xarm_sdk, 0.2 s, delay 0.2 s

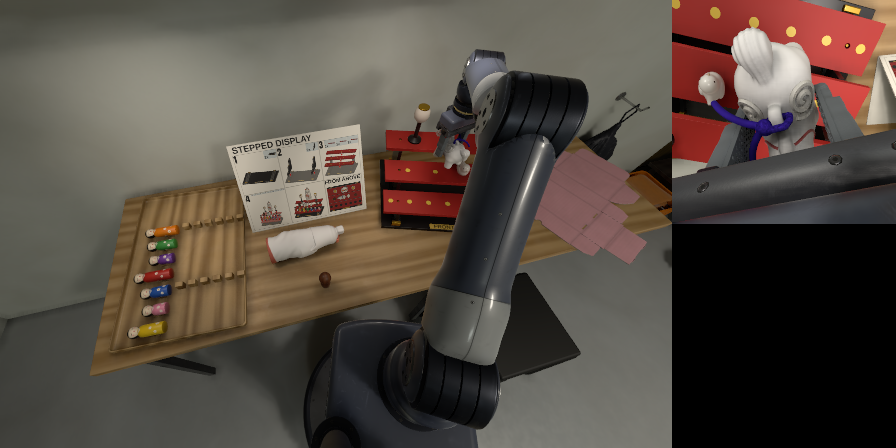R 649 -99 286, 0 -1 -100, -52 85 -1, 55. Base. Head 6 57. Camera 12 160 825, 54 6 -84, 10 -99 0
arm.set_servo_cartesian([649.4, -98.7, 286.4, -179.3, -0.1, -148.4])
arm.set_gripper_position(428)
base.move(0.0, 0.0, 0.0)
head.move(6.0, 57.0)

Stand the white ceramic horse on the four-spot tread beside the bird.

arm.set_servo_cartesian([675.4, -102.3, 290.3, -179.1, 0.2, -131.4])
arm.set_gripper_position(354)
base.move(0.1, 0.0, 0.0)
